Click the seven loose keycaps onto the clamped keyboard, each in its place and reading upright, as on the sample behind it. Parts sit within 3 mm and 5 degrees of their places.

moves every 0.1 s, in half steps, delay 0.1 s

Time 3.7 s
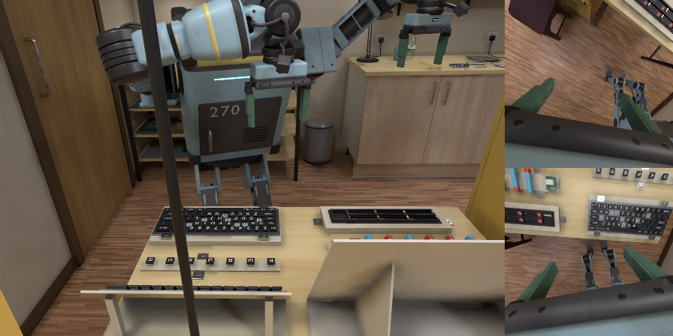C527 R513564429499600499404499472110e438525422 L614545491500600499404500472110e607504567

hold
hold
R494506492500508500483
R485514483500520500466
R475526470500536500500
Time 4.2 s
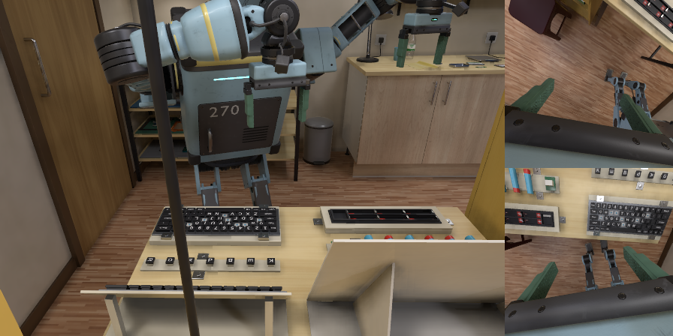C527 R513564428499600499403499475110e437525421 L614545491500600499404500472110e607503567

R466536456500552500464
R456546443500566500500
R448554436502576499476
R442562428500584500500e439528493
R440570424500588500480e443528496
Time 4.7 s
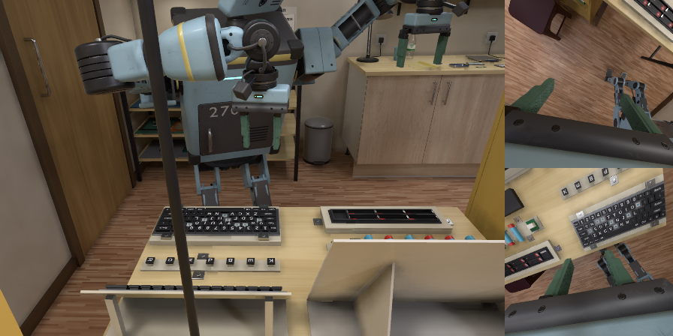C527 R503575416499600500403500526046e426531419 L614545491500600499404500472110e607504567

R439574422500590500500e444532498
R437576423500590500500e451534499
R439580427500588500500e458536500
R445578431500582500500
R452580441500570500500
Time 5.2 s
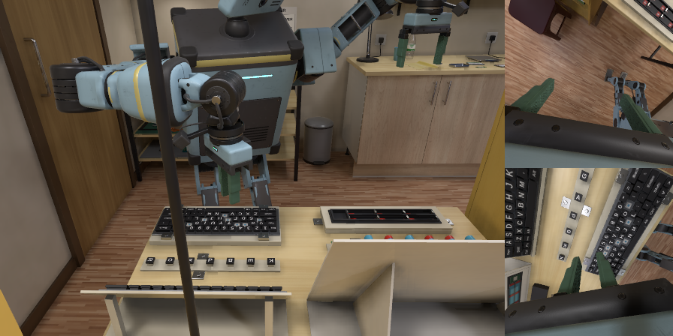C527 R485597393500600500461500592026e411542418 L614545491500600499404500472110e607503567

R461576450498558501500
R472570464498542501500
R483564477500526500500
R490540489500512500500
hold
